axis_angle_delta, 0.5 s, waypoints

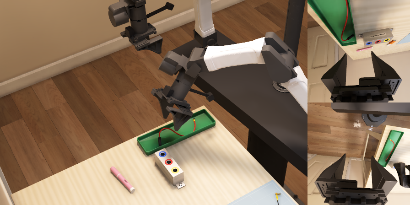R 302 -324 222, -1 5 -100, 7 100 5, 75. L 420 -64 118, 65 0 -76, 11 99 9, 72. Camera 1085 915 1346, -38 -62 -69, -81 58 -7

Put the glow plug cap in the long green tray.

right position: 0.0 0.0 0.0
left position: -4.9 6.0 2.6; rotation: -0.25 0.97 -0.03 11.0; gripper: 7.5
